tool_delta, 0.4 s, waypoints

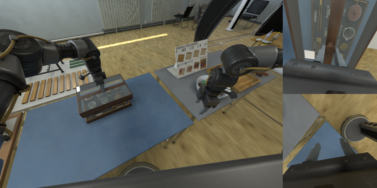R 319 470 309, 0 100 0, -11 0 -99, 64. L -267 507 490, 1 100 -1, -39 1 92, 29. Base. Camera 692, 0 76 65, 100 0 0

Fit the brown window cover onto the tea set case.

R501500499500500499500 L513517525499500498489 B500500500
